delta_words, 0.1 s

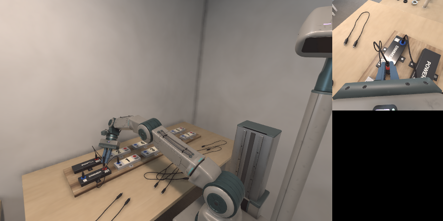R -328 561 778, -13 77 -62, -98 0 20, 11. Base. Camera 646, 1 30 96, 100 -4 0

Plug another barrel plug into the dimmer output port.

R right 1 down 4 tipaway 0 close 11 B500500500
